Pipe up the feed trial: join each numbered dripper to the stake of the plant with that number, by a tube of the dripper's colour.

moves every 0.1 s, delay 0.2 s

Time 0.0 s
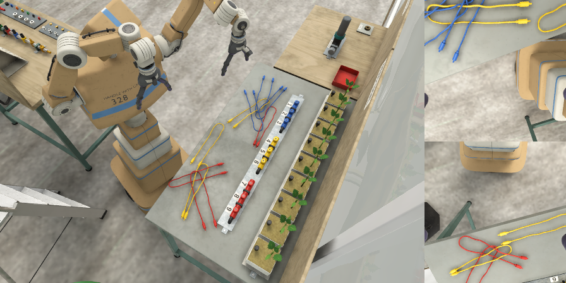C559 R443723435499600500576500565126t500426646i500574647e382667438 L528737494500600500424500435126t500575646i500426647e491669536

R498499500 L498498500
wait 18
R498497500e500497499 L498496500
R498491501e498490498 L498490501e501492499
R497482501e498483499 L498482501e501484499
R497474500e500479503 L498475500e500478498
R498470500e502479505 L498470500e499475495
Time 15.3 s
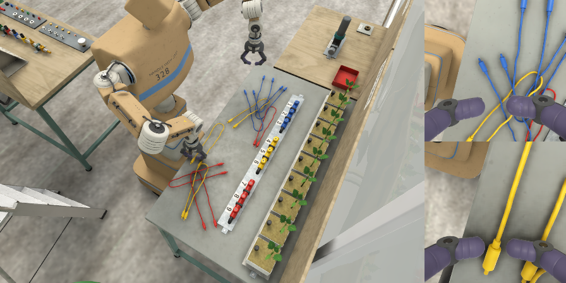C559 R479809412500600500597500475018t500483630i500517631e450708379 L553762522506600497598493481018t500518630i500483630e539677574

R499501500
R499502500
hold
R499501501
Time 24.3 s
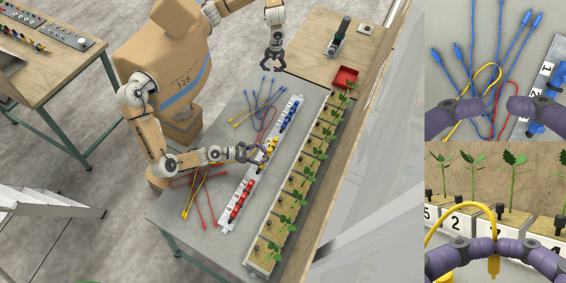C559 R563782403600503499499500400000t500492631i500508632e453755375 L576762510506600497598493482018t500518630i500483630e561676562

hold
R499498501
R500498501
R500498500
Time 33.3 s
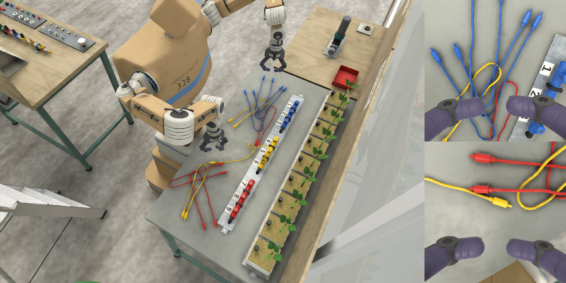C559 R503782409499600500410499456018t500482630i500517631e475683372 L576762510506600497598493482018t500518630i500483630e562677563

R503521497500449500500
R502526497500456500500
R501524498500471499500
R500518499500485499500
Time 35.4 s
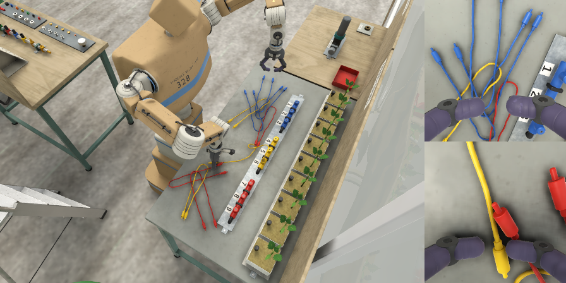C559 R505811407500600499481499402018t500482630i500517629e480706373 L576762510506600497598493482018t500518630i500483630e562676562

hold
Ri500502502
Rt500503500
Rt500503500
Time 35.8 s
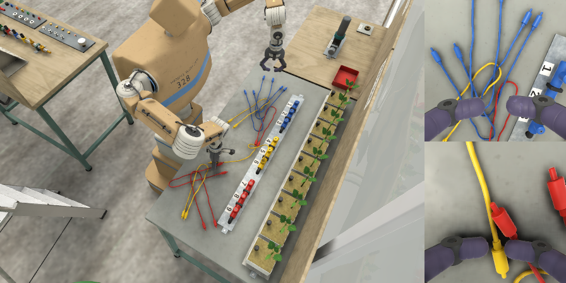C559 R505810407501600499481499402012t500487630i500515629e480706373 L576762510506600497598493482018t500518630i500483630e562676562

Rt500503500
Rt500503500
Rt500504500
hold
Rt500503500
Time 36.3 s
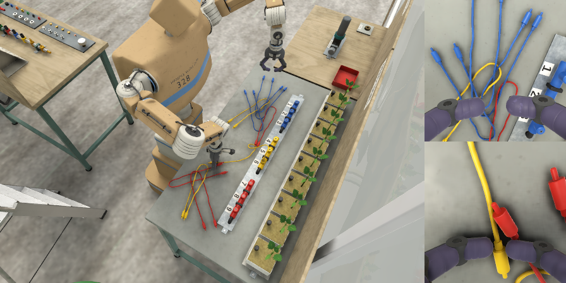C559 R505811407501600499481499402010t500490630i500516629e480706373 L576762510506600497598493482018t500518630i500483630e562676562

Rt500503497i500494498
Rt500513489i500478487
Rt500521480i500467474
Rt500523478i500465469
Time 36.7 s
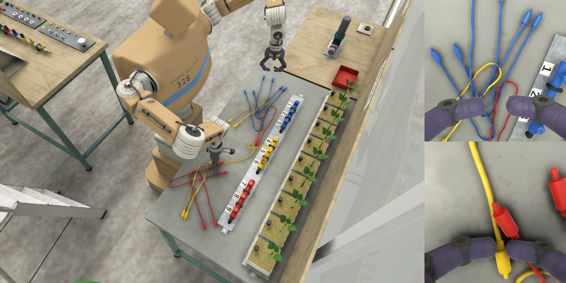C559 R505811407501600499481499402006t500494630i500517629e480706373 L576762510506600497598493482018t500518630i500483630e562676562

Rt500522480i500466471
R498499500t500521482
R498496500
R499490500500502500500t500521481i500465470
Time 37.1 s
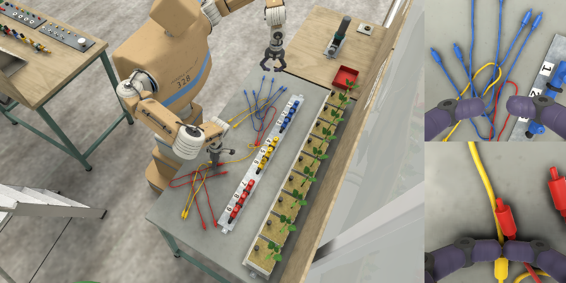C559 R505811407501600499482500402000t500497627i500514627e480706373 L576762510506600497598493482018t500518630i500483630e562676562

R500483498500506498500t500521481i500466471
R503471493501519495500t500519484i500469476
R505463487502532492500t500517487i500472480
R508461482504543489500t500514490i500476485
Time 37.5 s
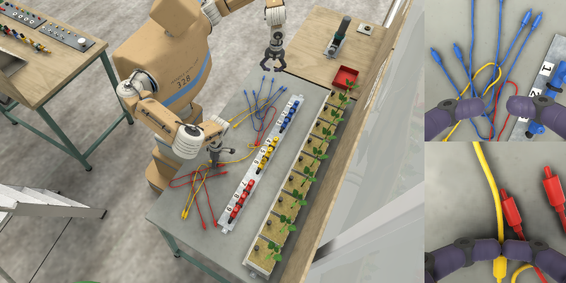C559 R505807407501600499478500402000t500497628i500513629e479704372 L576762510506600497598493482018t500518630i500483630e562676562

R509465480505549487500i500477485
R510469479508552486500t500517486i500474480
R511472479510552486500t500520483i500470476e472491483
R511474478513552486500t500522481i500468472e471494484
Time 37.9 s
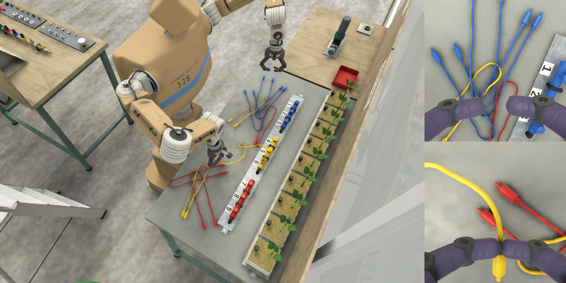C559 R509793400516599499431511429000t500496629i500512630e469697364 L576762510506600497598493482018t500518630i500483630e562676562

R511476479515551486500t500524478i500465468e471499485
R510478479518550485500t500524476i500464465e470503486
R511479479520550485500t500524476e469504487
R511480479522548485500e470506489
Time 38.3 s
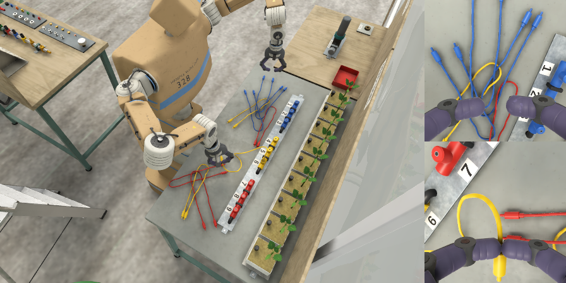C559 R514782391534594498406534495000t500497629i500513630e457694357 L576762510506600497598493482018t500518630i500483630e562676562

R511481479524547485500e473507491
R511482479526547485500e475506493
R511483479527546484500
R511485479528544484500
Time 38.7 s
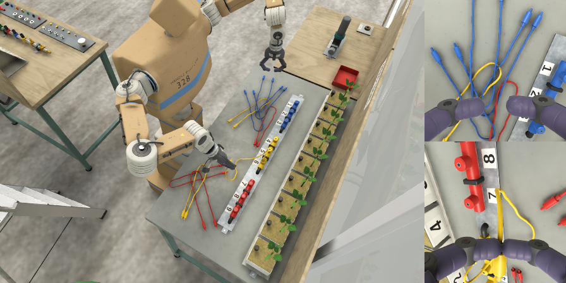C559 R520774382551586496436541566000t500497629i500513630e445696352 L576762510506600497598493482018t500518630i500483630e562676562

R512485479530544484500
R512487479532543483500
R512488479532541482500
R512490479534540482500
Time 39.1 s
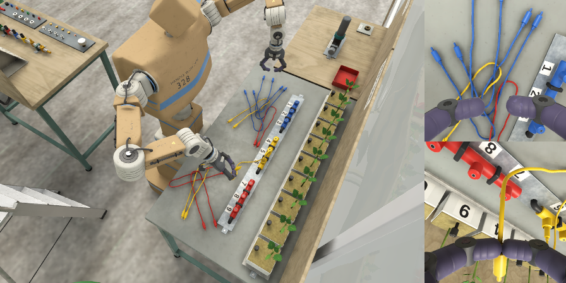C559 R525768373565576491499513599000t500497629i500513630e436700350 L576762510506600497598493482018t500518630i500483630e562676562

R512491479535539481500e490511499
R512492479535537480500e492511500
R512493479536537479500e494513499
R512496479537535478500e497516501
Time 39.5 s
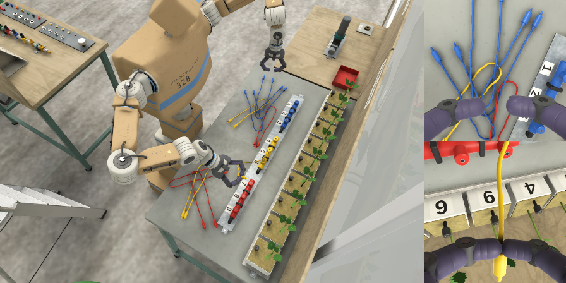C559 R531764364575564484550462578000t500497629i500513630e430705349 L576762510506600497598493482018t500518630i500483630e562676562

R512496479537533476500
R513498479538532474500
R513499479538531473500
R514500479539529472500
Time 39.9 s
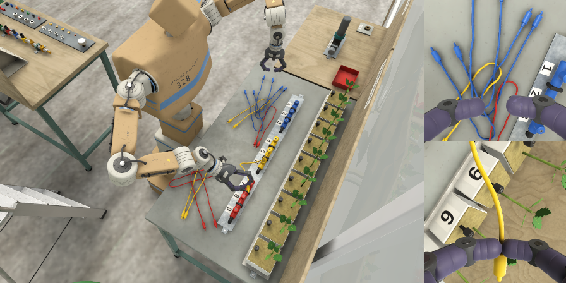C559 R537762355582551474556419517000t500497629i500513630e428711349 L576762510506600497598493482018t500518630i500483630e562676562

R514501479538526470500e510523505
R514503478538523468500
R515503478538521466500
R517504478538518465500
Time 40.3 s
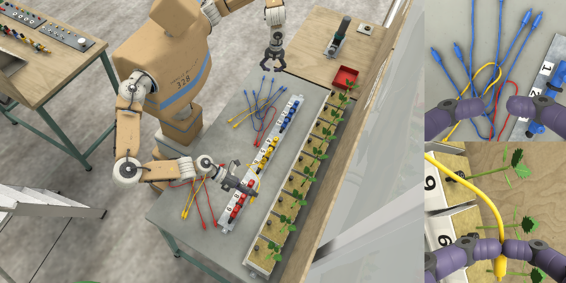C559 R543762345585536463516414452000t500497629i500513630e430720351 L576762510506600497598493482018t500518630i500483630e562676562

R519505477537516464500e523534516
R520507477534512464500e528534520
R522509477530509465500
R519510483519505474500
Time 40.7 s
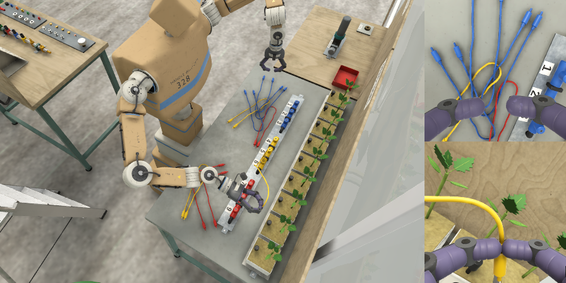C559 R550764335587518454465457417000t500497629i500513630e436732355 L576762510506600497598493482018t500518630i500483630e562676562

R515508490509502485500
R508503497502500493500
Rt500523477i500464467
R499499501t500521481i500467472
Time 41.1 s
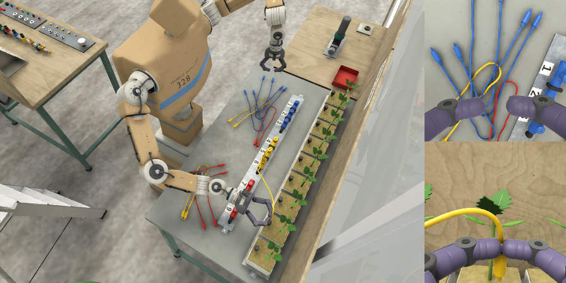C559 R558768327586500449449499414000t500497629i500513630e446744364 L576762510506600497598493482018t500518630i500483630e562676562

Rt500518484i500471477
Rt500515488i500475483
R499501503t500512491i500479487
R499506506e502508506
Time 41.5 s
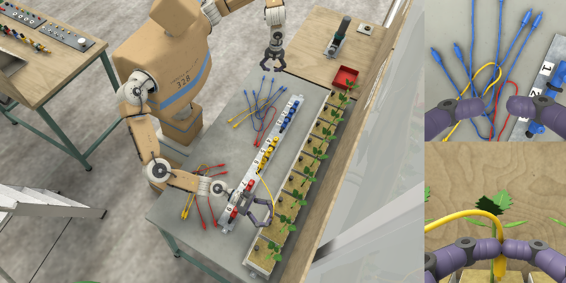C559 R559768326586499449449500414000t500497629i500513630e448745366 L576762510506600497598493482018t500518630i500483630e562676562

R499509507e502511509
R499509505e503511510
R499507502
R500505500
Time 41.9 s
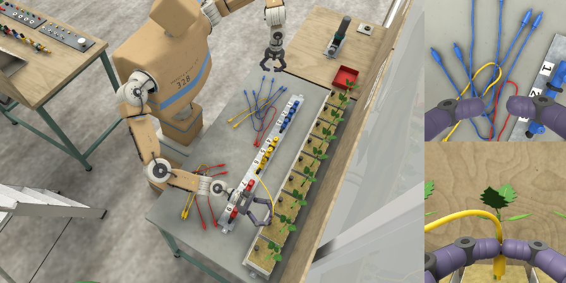C559 R559770328586499449449500414000t500497630i500513630e448748367 L576762510506600497598493482018t500518630i500483630e562676562

R501503499
R501502499
R500502500
R499502501e502505506
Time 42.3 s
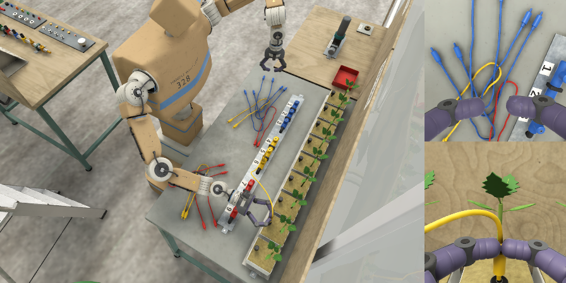C559 R559774328586499449449500414000t500497630i500513630e449750370 L576762510506600497598493482018t500518630i500483630e562676562

R498505501e501507507
R497508501t500516487i500475482e503506507
R497513501t500518484i500472478
R497519501t500521481i500469474
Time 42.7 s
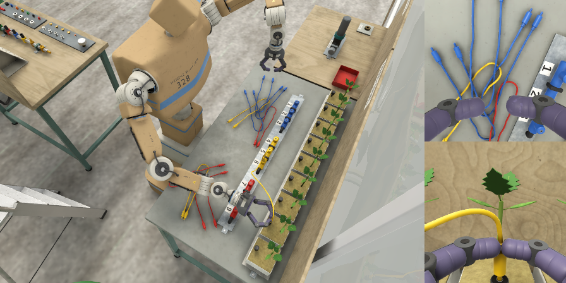C559 R559775328586498449449500414000t500496630i500513631e450751371 L576762510506600497598493482018t500518630i500483630e562676562

R497520501501500502500t500523478i500466470
Rt500525475i500464465
R498511501t500525474i500463463
R498505500
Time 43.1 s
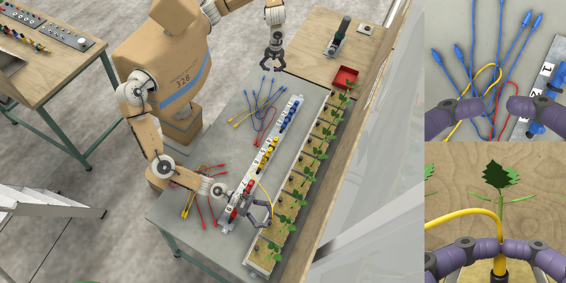C559 R559776328586496449449500414000t500497630i500513630e451753374 L576762511506600497598493482018t500518630i500483630e562676562

R499500500t500525474
R499497500
R499495500
hold
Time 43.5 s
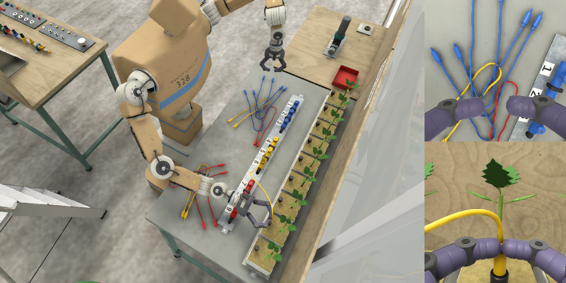C559 R559776328586499449449500414000t500497630i500513630e450752372 L576762510506600497598493482018t500518630i500483630e562676562

hold
R499496500t500524475i500463465 L499502496500498500500
Rt500516484i500470477 L500507490500496501500
R498497501t500499496i500488493 L502514479500493502500
